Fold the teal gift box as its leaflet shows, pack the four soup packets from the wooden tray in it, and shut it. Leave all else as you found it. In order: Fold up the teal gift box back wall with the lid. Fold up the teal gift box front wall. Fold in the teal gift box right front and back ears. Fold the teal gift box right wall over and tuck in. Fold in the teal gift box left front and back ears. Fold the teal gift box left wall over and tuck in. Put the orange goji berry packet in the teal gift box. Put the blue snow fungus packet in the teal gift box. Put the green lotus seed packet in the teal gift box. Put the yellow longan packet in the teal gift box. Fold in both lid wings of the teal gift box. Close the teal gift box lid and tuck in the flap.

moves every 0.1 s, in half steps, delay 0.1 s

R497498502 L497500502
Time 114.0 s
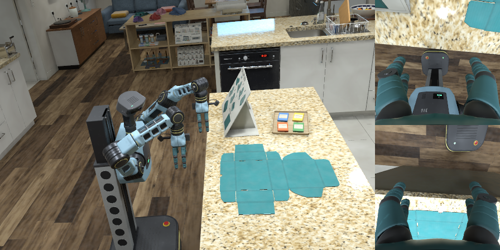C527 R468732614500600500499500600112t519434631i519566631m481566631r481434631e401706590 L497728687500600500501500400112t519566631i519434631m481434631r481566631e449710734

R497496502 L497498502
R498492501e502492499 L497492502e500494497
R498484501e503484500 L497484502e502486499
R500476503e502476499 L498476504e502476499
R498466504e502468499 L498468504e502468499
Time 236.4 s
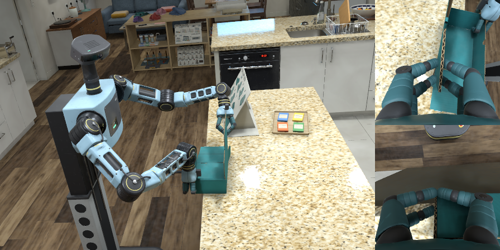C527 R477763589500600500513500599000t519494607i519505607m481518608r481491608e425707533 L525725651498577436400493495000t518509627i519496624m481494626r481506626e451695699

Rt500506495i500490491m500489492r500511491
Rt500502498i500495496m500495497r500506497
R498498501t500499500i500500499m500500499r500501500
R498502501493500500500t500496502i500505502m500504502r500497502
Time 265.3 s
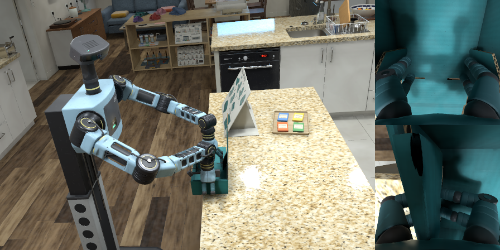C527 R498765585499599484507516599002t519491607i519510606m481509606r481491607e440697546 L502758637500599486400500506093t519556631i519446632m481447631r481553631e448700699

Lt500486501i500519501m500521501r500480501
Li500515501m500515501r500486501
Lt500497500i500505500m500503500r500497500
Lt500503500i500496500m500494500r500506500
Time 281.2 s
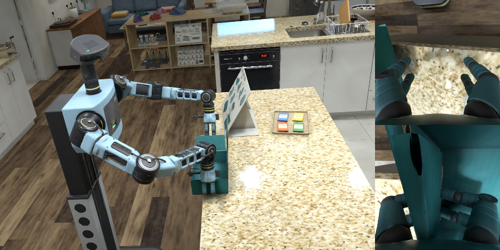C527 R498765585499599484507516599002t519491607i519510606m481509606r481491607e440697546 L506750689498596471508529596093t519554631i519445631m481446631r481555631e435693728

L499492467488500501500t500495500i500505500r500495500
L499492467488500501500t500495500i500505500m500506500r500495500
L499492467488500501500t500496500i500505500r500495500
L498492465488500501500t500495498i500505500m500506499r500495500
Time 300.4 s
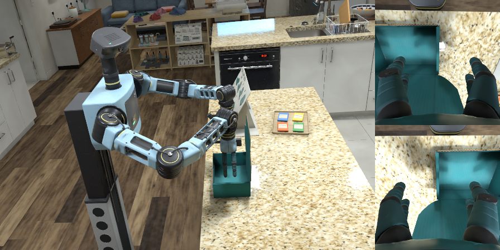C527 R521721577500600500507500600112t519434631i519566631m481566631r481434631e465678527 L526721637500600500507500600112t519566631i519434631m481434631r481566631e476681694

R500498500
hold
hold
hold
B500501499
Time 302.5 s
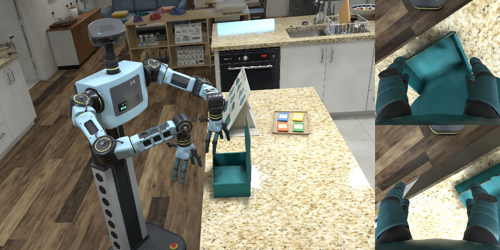C527 R473721571500600500562500578112t519434631i519566631m481566631r481434631e398678562 L510721619500600500562500579112t519566631i519434631m481434631r481566631e501681694

B478557413
B478556413
B479556414
B479556416
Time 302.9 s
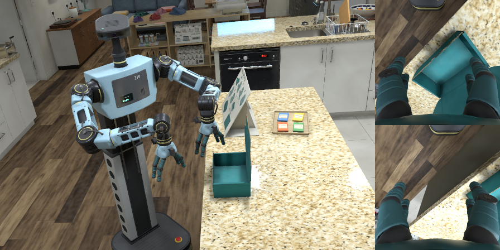C527 R452721578500600500580500560112t519434631i519566631m481566631r481434631e378678587 L500721614500600500580500561112t519566631i519434631m481434631r481566631e511681689

B479554419
B480552422
B481549425
B481546429
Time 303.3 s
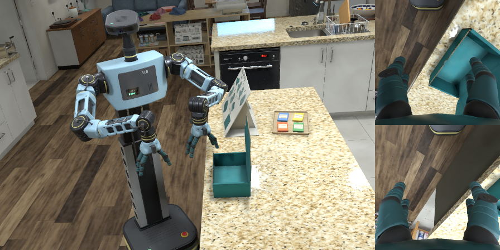C527 R437721588500600500592500540112t519434631i519566631m481566631r481434631e366678614 L492721613500600500591500541112t519566631i519434631m481434631r481566631e519681683

B482543434
B484539440
B486535446
B487531452
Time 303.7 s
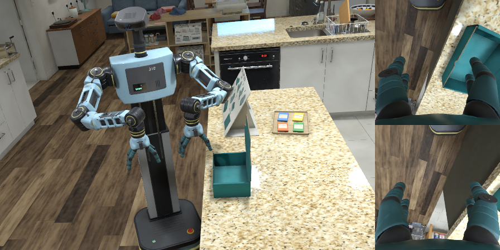C527 R426721599500600500597500523112t519434631i519566631m481566631r481434631e361678637 L484721613500600500597500524112t519566631i519434631m481434631r481566631e523681677

B488527459
B490522466
B493517474
B495512481
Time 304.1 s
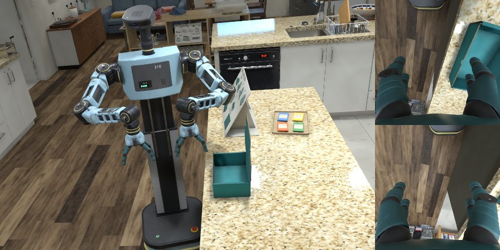C527 R421721605500600500599500513112t519434631i519566631m481566631r481434631e360678650 L480721613500600500599500513112t519566631i519434631m481434631r481566631e526681673

B497507489
hold
hold
hold
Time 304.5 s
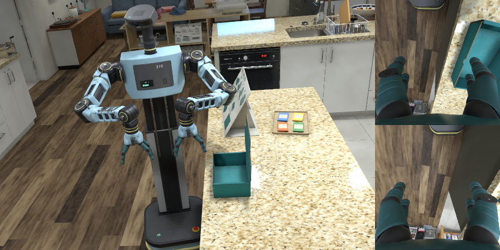C527 R420721606500600500599500511112t519434631i519566631m481566631r481434631e360678653 L479721613500600500599500511112t519566631i519434631m481434631r481566631e526681672

hold
hold
hold
hold
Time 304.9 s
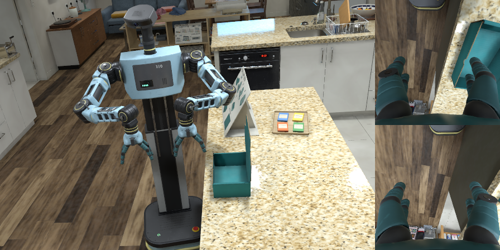C527 R419721606500600500599500511112t519434631i519566631m481566631r481434631e360678653 L479721613500600500599500512112t519566631i519434631m481434631r481566631e526681672

hold
hold
Le502490496
Le510470493
Le520446491
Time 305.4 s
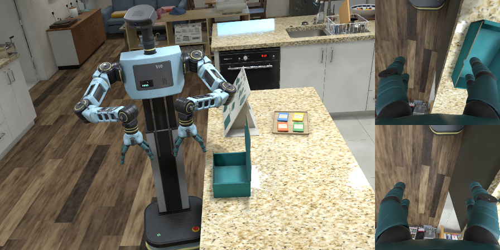C527 R419721606500600500599500511112t519434631i519566631m481566631r481434631e360678653 L479721613500600500599500511112t519566631i519434631m481434631r481566631e527679672

Le522430490
Le519424489
Le516420491
Le508426490
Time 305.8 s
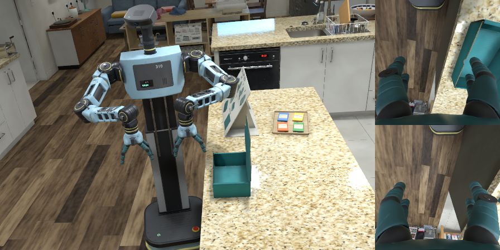C527 R419721606500600500599500511112t519434631i519566631m481566631r481434631e360678653 L479721613501600500599499511112t519566631i519434631m481434631r481566631e530668670

hold
hold
hold
hold
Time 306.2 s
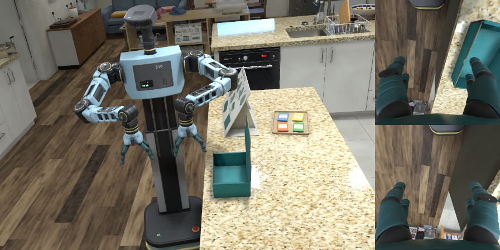C527 R419721606500600500599500511112t519434631i519566631m481566631r481434631e360679653 L479721613500600500599500512112t519566631i519434631m481434631r481566631e531662670

hold
Rt500510500i500490500m500490500r500510500 L528506519500470500500t500490500i500510500m500510500r500490500e522498514
Rt500512500i500488500m500488500r500512500 L558512538500440500500t500488500i500512500m500512500r500488500e549502534
Rt500511500i500488500m500488500r500512500 L583518552500416500500t500489500i500511500m500512500r500488500e568504552
Rt500510500i500489500m500489500r500511500 L592520558500408500500t500489500i500510500m500511500r500489500e572506562
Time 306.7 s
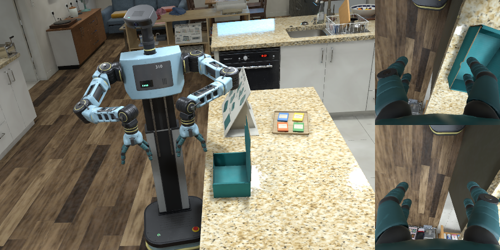C527 R419721606500600500599500511097t519444632i519557631m481557631r481443631e359678653 L484722616500600500595500530098t519556631i519443632m481443631r481557631e538662674

Rt500511500i500489500m500489500r500511500 L592522558500406500500t500489500i500510500m500511500r500489500e566508563
Rt500510500i500489500m500489500r500511500 L591522556500406500500t500490500i500510500m500510500r500490500e565504569
Rt500510500i500489500m500489500r500511500 L591520556501406502500t500496500i500503500m500504500r500496500
Rt500510500i500489500m500489500r500511500 L589520557501406502500t500498500i500503500m500504500r500497500
